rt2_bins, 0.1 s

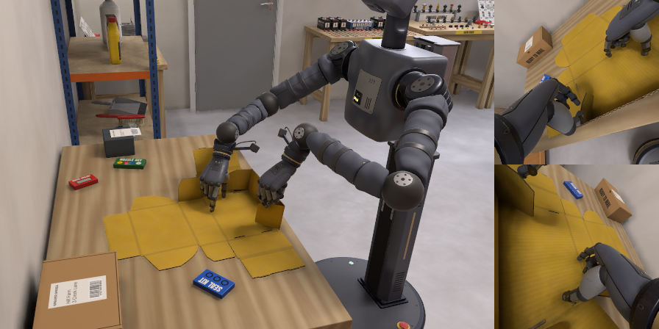R 590 -18 17, 0 0 -100, 63 78 0, 52, tips 15 2 125, 14 93 126, 7 43 73, -10 41 65, -21 40 59. L 474 149 89, -10 -1 -99, -99 -12 10, 5, tips 17 -34 118, 17 -64 124, 6 -44 68, -9 -40 60, -21 -40 54. Base. Camera 928 1199 778, -30 -84 -45, -95 32 4

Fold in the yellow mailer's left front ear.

0 128 128 128 128 128 128 106 128 128 128 128 128 128 128 128 128 128 128 128 128 128 128 128 130 133 128 128 122 211 128 128 128 128 129 128 128 128 128 128 127 128 128 128 128 128 128 128
